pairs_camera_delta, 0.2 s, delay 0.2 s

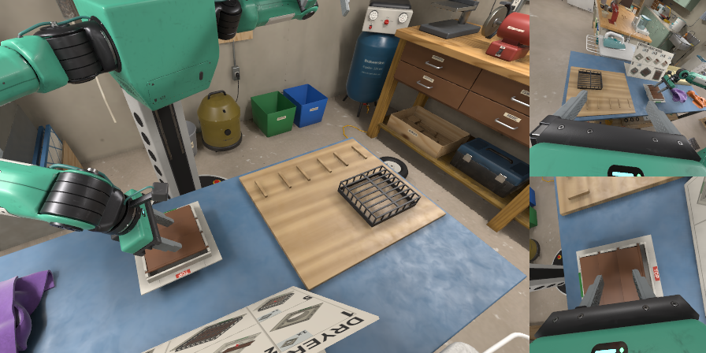R -202 124 553, 34 43 84, 45 71 -54, 54. L 159 -449 674, 5 97 -25, -96 -2 -29, 110. Camera 1430, 1 -71 -71

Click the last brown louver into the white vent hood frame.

R: position x=+2 y=+7 z=+5 rotation rx=+0.1 ry=-0.1 rz=+0.0 | L: position x=+0 y=+0 z=+0
